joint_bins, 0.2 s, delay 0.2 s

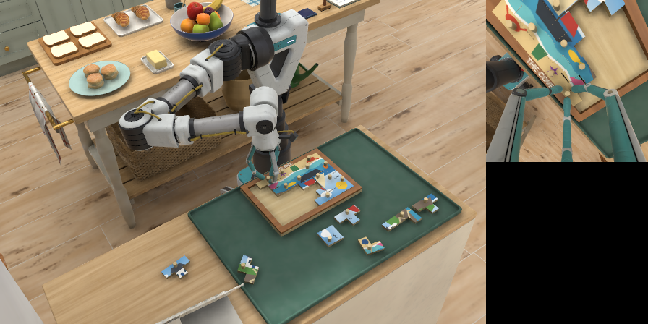R joints 89 74 -75 131 -88 96 -55, 362 -254 41, 0 0 -100, 38 -93 0, 21, tips 0 -17 198, 15 9 199, -14 8 198. Torso joints 249. Base. Camera 1322 -860 1193, -64 35 -69, 53 84 -7

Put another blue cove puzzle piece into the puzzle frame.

133 127 130 128 132 133 130 38 128 128 128 128 128 128 127 129 129 128 128 128 128
